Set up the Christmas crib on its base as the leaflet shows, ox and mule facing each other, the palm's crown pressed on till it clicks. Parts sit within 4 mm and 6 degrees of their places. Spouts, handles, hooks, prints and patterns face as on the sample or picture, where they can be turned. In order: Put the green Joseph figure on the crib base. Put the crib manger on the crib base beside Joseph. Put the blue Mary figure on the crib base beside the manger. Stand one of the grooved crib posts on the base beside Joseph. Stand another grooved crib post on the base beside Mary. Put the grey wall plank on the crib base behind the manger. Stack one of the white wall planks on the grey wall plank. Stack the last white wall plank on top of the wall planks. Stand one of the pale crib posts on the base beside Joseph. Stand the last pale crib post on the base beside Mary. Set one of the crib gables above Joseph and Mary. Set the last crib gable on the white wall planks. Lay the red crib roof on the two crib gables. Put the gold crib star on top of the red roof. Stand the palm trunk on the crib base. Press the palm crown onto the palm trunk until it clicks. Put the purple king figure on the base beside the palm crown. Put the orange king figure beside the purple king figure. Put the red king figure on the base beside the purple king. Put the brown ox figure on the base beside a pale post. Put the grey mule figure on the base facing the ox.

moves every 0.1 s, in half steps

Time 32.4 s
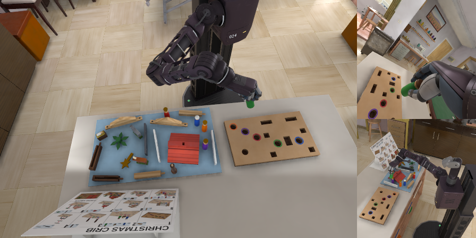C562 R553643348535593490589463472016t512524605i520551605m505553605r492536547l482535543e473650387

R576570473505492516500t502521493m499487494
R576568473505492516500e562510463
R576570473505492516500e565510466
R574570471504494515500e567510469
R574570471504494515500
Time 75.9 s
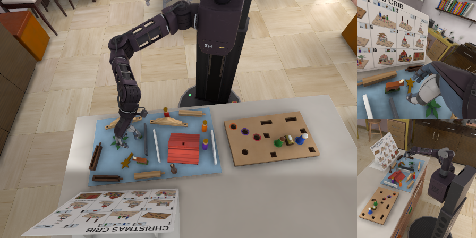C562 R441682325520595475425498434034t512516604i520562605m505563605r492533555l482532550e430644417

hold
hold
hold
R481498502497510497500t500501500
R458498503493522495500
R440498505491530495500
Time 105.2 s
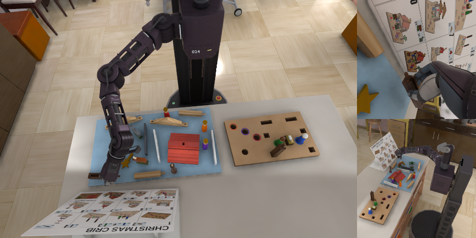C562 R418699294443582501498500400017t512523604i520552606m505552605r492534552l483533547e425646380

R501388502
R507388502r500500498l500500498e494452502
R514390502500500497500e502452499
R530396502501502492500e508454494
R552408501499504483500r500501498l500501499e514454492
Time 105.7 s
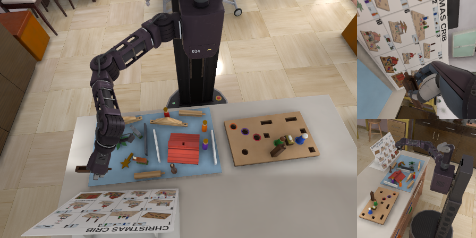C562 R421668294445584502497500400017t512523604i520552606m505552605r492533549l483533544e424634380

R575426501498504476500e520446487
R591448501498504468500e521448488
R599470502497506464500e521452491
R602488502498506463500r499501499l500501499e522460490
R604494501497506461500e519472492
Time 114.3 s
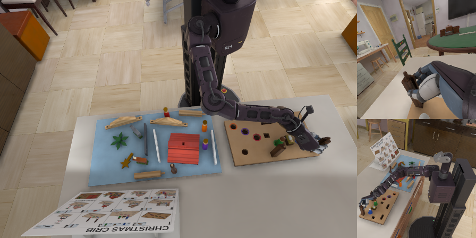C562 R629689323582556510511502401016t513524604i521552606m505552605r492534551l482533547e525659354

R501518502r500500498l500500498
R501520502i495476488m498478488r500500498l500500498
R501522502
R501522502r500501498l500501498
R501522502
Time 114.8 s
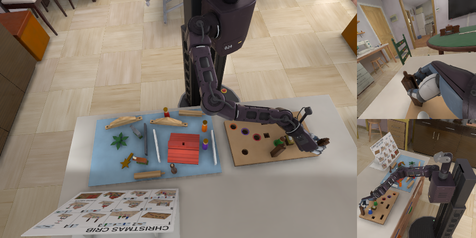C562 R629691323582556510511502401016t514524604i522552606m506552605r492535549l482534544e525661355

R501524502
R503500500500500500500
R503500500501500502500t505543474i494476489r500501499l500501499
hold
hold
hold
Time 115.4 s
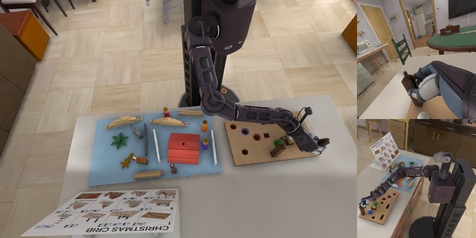C562 R629691322582556510511502401016t514524604i521552606m506552605r492536547l482535543e525661355

hold
Rt504535483i496481492m499483491
R503504503500500503500t501513497i499493498m500494498
Rt500499500i500501500m499501500
Rt499497500i500503500m498503500
Rt500496499i500505500m499505500
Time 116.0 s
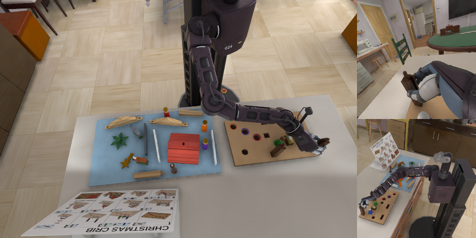C562 R629691323582557510511502401021t514521605i521554606m507555605r492536547l482535543e525661355

Rt499492499i500511499m499511499r500500501l501498502
Rt499494500i499508500m499508500r500498505l500499502
R500498503t499497500m499504500r500499504l500498505
R500494503i499500500l500499504
R500476503t500501500r500500502l500500502
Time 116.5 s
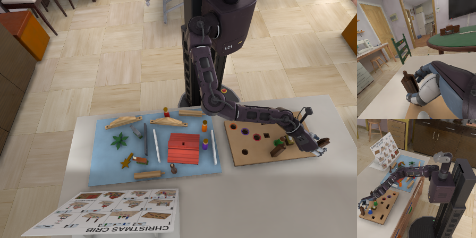C562 R629691323582557510511502401035t513515604i520563606m505563605r492535551l482533548e525661355

R501454502t500501500l501500501
R501430502r500500502l501500501
R503416503503500500500l501499502e499444486
R503420500514500502500r500500502e502434486
R503436500524500501500l500500501
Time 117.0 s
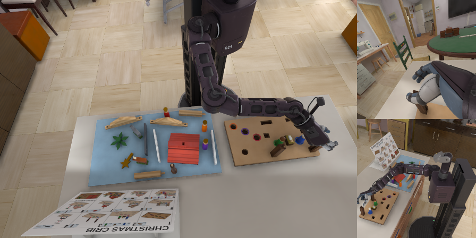C562 R629675322582556512511506401034t513516604i520562606m505562605r492535554l482532549e524650352

R502462499530500502500
R501482502531500503500r500499501
R501492502527500504500
R501496502520500502500
R501498502511500501500
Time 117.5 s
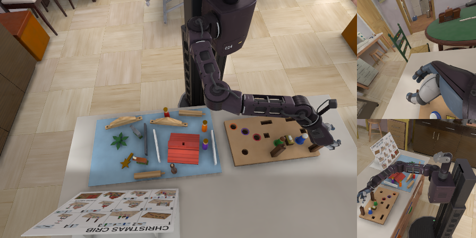C562 R629669322580554526510531406034t513516604i520562606m505562605r492533555l482533550e526644351

hold
hold
hold
B499498500
B496491500
B492481500
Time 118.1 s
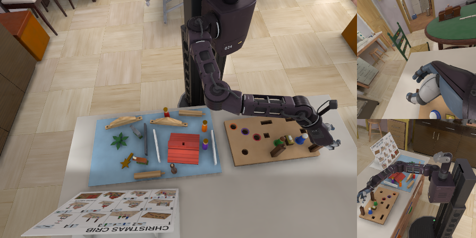C562 R629669322580554527510532406034t513516604i520562606m505562605r492533555l482533550e525644351

R494498502 B488471500
B484461499
B480453499
B478446500
B476442500
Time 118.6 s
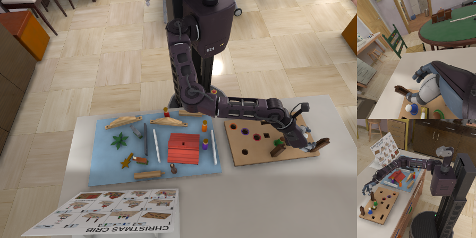C562 R608669321580554527510532406034t513516604i520562606m505562605r492533555l482533550e502644349

B475439500
B473437499
B473436499
B474438499
B476442500
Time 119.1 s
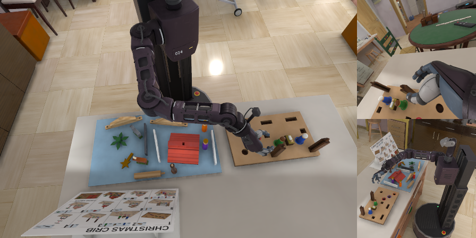C562 R572669318580554526510532406034t513516604i520562606m505562605r492533555l482533550e466644346

B478447500
B480453500
B484461499
B487469500
B491480500
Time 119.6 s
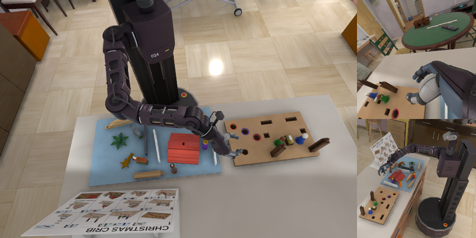C562 R543669315580553526510532406034t513516604i520562606m505562605r492533555l482533550e441644344

B495489500
hold
hold
hold
hold
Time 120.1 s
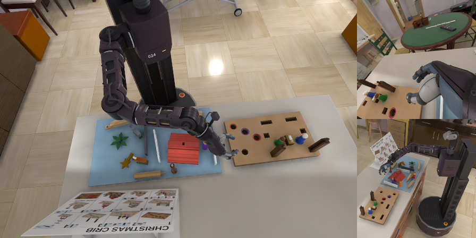C562 R541669315580554526510532406034t513516604i520562606m505562605r492533555l482533550e438644344

R495498504500498500500i500498500m500499500
R482498507498490504500t500504500i500494500m500495500
R465498510498478507500
R450496515498470510500t500504500i500495500m500495500
R444496517497466513500t500504500m500496500
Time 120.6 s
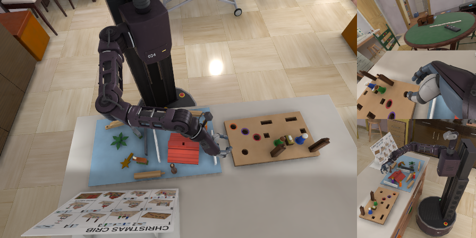C562 R533669317574557536521531407025t513520604i520556606m505558605r492533555l482533550e432643343

R441496516496464514500
R441496516496462514500t500503499i500497499m500498499
R440496518494462512500t501514497i499493498m500493498r500501498l500500499
R441498519493462513500t500503499i500498499m500498499r499500500l500500501
R441498519493464513500t501510498i499496499m500495499r500500498l500500499
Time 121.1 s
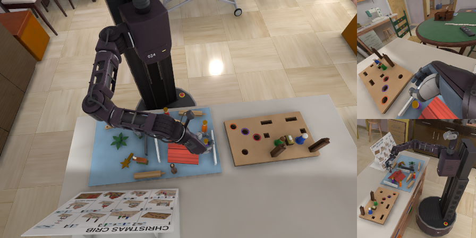C562 R519669320554566552543531415011t513528603i520551604m505552604r492534554l482533549e421642343

R443496518492464512500t499494502i500505501m500504501r500500501l500500501
R443496518490462510500
R441498519490462510500
R442498521490464510500m500502501
R441498519490464510500
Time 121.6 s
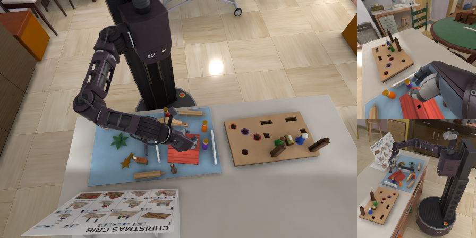C562 R501669325526575560568530433019t513524605i519555605m505555605r492534555l482533550e413641344

R442496521490464510500e474482503
R441498519489462509500e468472505
R442498521488464507500
R442498521488464507500
R442496521488464507500
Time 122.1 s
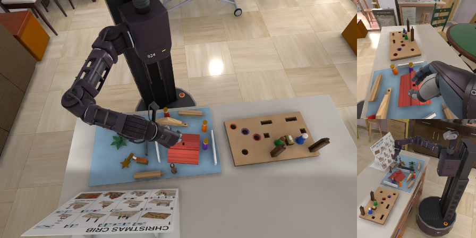C562 R484669330502583556584530455019t513524605i519555605m505555605r492534555l482533550e405637345

R442496521488464507500
R441498522487464506500
R441498522488464504500
R441498522488464504500
R442498521487464503500
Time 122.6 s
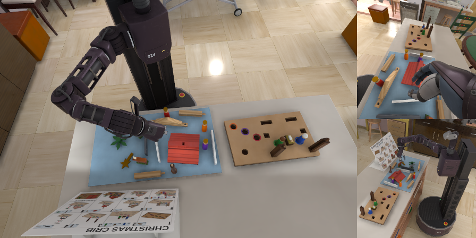C562 R468669334481588544593529480019t513524605i519555605m505555605r492534555l482533550e396635348

R441502522486464501500e455404531
R441506522486464498500e455410534
R435518521485466491500e443452538
R439538520487468484500
R457564514493478475500
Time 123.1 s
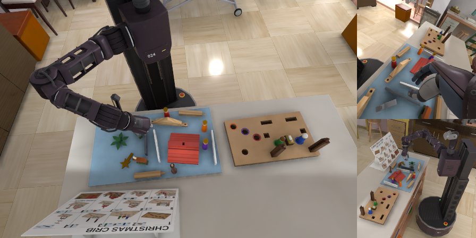C562 R452673338476594525597523506019t513524605i519555605m505555605r492534555l482533550e383624356

R475584507498488468500
R490594503502496470500
R496590501501498476500
R498576501500500484500
R501554502
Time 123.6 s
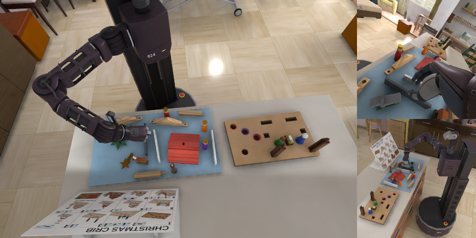C562 R449695339497597525599500512019t513524605i519555605m505555605r492534555l482533550e376636359

R501530502
hold
hold
hold
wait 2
R503500500
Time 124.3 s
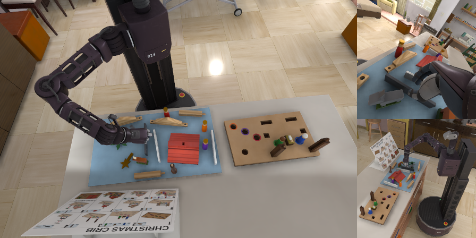C562 R449699339497597524599500512019t513524605i519555605m505555605r492534555l482533550e376638359

hold
hold
hold
R501514502
R501530502
R501534502
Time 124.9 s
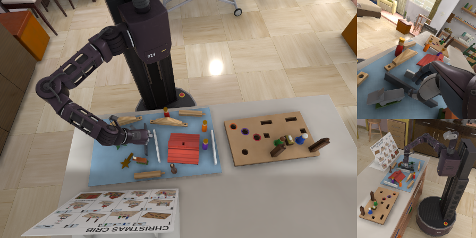C562 R449701339497597524599500512019t513524605i519555605m505555605r492534555l482533550e377639359

R501526502
R501514502
hold
R501500502
hold
Rt500506500i500496500m500495500
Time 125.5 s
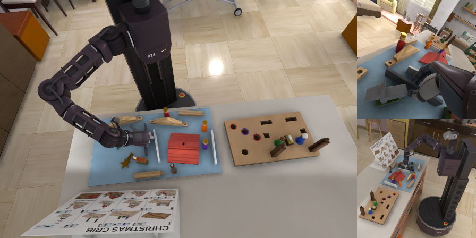C562 R450706339497597524599500512019t513524605i519555605m505555605r492534555l482533550e378640358

hold
Rt500506500i500496500m500494500
Rt500505500i500496500m500494500
Rt500505500i500496500m500494500
Rt500502500i500495500m500499500
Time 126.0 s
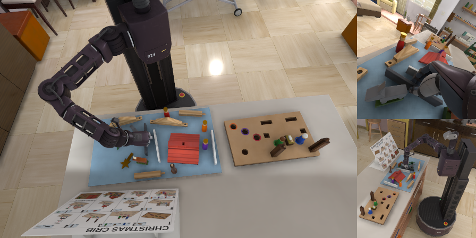C562 R450706339497597524599500512006t513530605i520549605m505548606r492534555l482533550e378640358

Rt500500499i500495500m500500499
Rt500504499i500499500m500497499
Rt501512496i499497498m500493497r500500499l500500499
Rt502521493i499494497m499490496r500500497l501500498
R501496502t503524490i498491496m499488494
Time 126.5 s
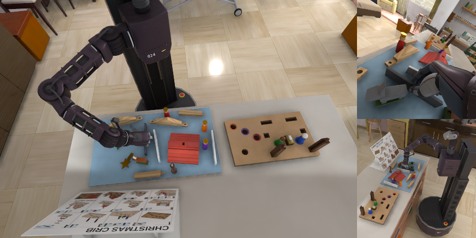C562 R450706339497597524599500512004t513532605i520548605m506547606r492534554l482533549e378640358

R501474502i498490496l501500498
R503448500t502521491r500500498l501500498
R506424501500502500500r500500498
R512406498501506502500r500500498l500500498
R528402493501514502500e503460500
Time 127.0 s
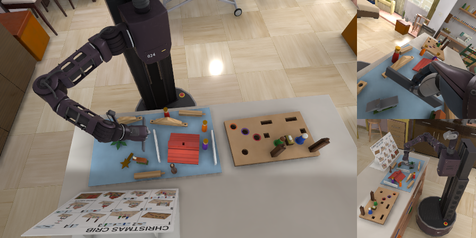C562 R451689338498597525600500509003t513532605i519548605m507547606r492534551l483533546e376636360

R544410488500522500500r500500498l500500498
R559436484500530500500
R567464482500536500500
R572484481500538500500r500501498l500501499
R570494482500536500500
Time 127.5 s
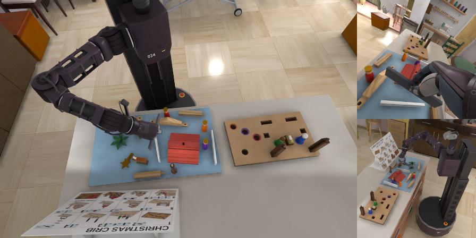C562 R467677334504597524598501480003t513532605i519548605m507547606r492534548l482533544e382628355

R567500482500536500500
R569500480499538498500
R570498482499538498500e552468479
R570500482499538498500m497487493r499501499l500501499e556464480
R567498482500538500500e557470482
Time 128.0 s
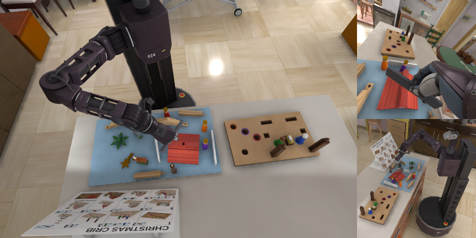C562 R485677328512597521586500449003t513532605i519548605m503546605r492535547l482534543e395622350

R563500483500536500500e559478484
R554500485500530500500m503490495r500501500
R545500489499524498500
R527498496499514498500
Rt499522491
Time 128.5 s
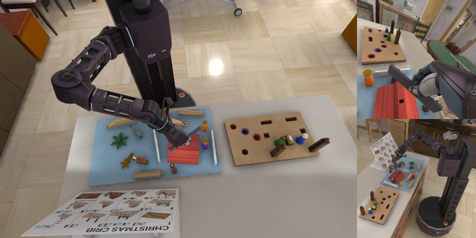C562 R497677325517597519574500433003t515532605i519548605m505546605r492536547l482535543e408618347

hold
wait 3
R500500503
hold
Rt498522490
hold
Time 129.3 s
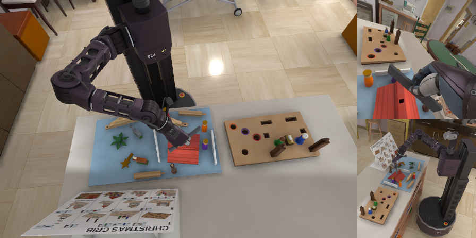C562 R496677325517597519574500433003t514532605i519548605m505546605r492536547l482535543e408618347

hold
Rm499492496l501499502
hold
hold
Rt499521491m500490495l501498501
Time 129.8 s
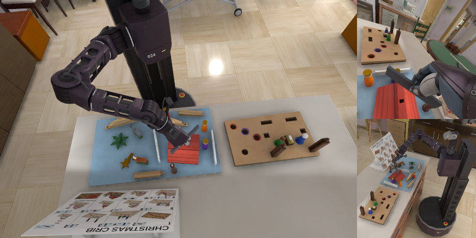C562 R496677325517597519574500433003t512533605i519548605m504548606r492536548l482534545e408618347

hold
Rt500520491
hold
hold
hold
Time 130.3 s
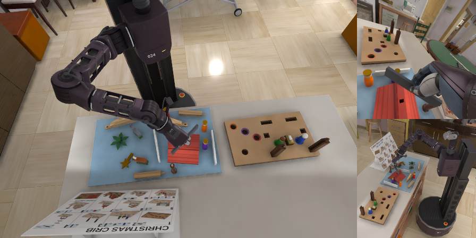C562 R496677325517597519574500433003t512533605i519548605m506548606r492536548l483532545e408618347

B501503500
B504510500
B509521500
B513532500
R507500502500500503500 B517542500
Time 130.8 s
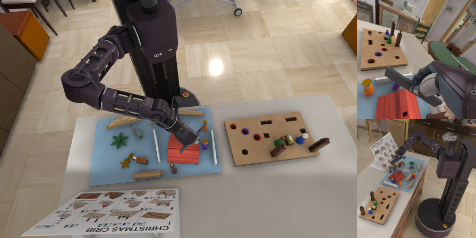C562 R507677326517597519574500433003t512533605i519548605m506548606r492536548l483532545e416618347

B520550500
B523556500
B524559500
B525562500
B524561500
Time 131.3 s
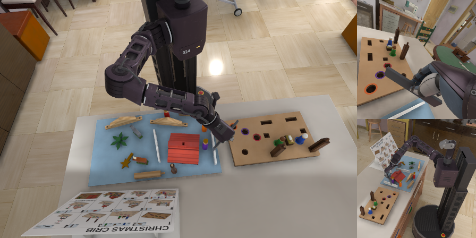C562 R540677329516597518574500433003t512533605i519548605m506548606r492536548l483532545e448618350

B524559500
B522554500
B520549501
B516541501
B513531500
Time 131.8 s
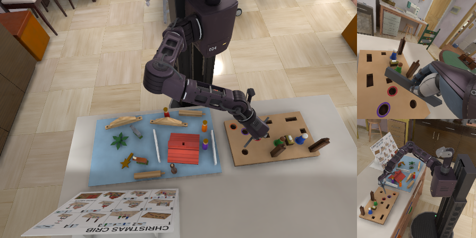C562 R569678332516597519574501433003t512533605i519548605m506548606r492536548l483532545e478618353

B508520500
B504510500
hold
hold
hold
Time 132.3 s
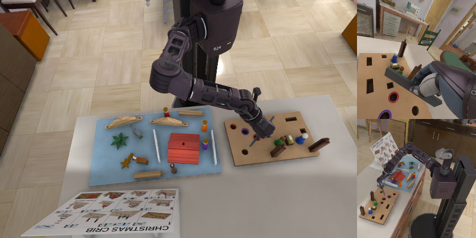C562 R572677332516597518574500433003t512533605i519548605m506548606r492536548l483532545e484618354

hold
hold
hold
hold
R517492496500510500500
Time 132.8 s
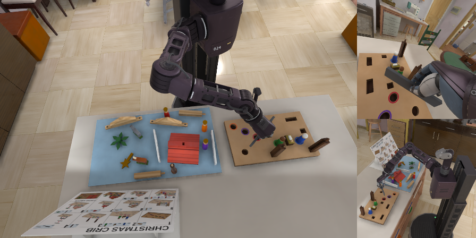C562 R572677332516597519574501433003t512533605i519548605m506548606r492536548l483532545e484618354

R537484491500520500500
R553478486500528500500
R561476484499532498500
R565474481497534500500
R565474481498536501500
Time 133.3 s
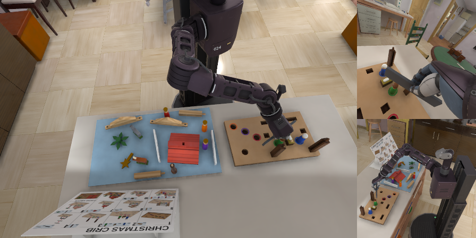C562 R585672328520597514556500417003t512533605i519548605m506548606r492536548l483532545e498614353

R566474483500536500500
R566474483499536498500e583482513
R564476484499536498500
R564478484498536501500
R560488485498532501500
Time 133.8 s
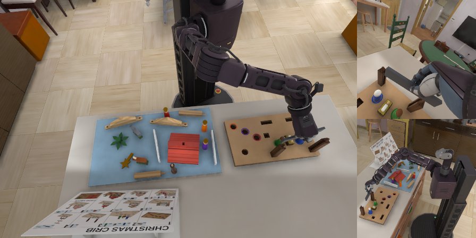C562 R604666323524597506523501403003t512533605i519548605m506548606r492536548l483532545e520611357

R553500486497528500500
R532518492499518498500
R516528497
R504522499500502500500
R501508502
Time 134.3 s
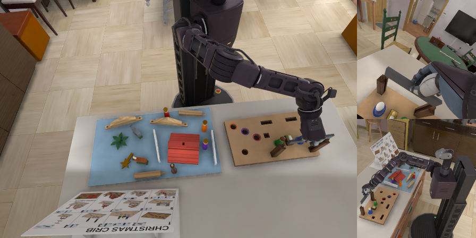C562 R610670320525597503512500401003t512533605i519548605m506548606r492536548l483532545e531615359

hold
hold
R500500503497500500500
R501502504496500501500
R502502506493502503500
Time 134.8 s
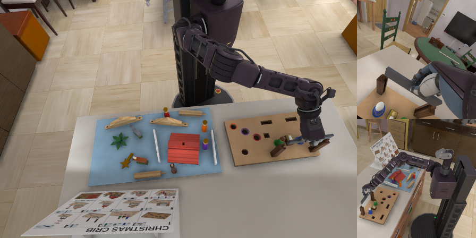C562 R610671321524597501512498401003t512533605i519548605m506548606r492536548l483532545e531615359

R502502506491502505500
R501504504491500505500
R500508503494500505500
R500510503
R501510504
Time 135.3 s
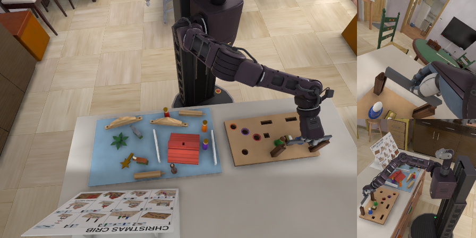C562 R610673321521598496511494401003t512533605i519548605m506548606r492536548l483532545e533615360

R500510503e499518493
R501512502
R501512502
R500510503
R500510503
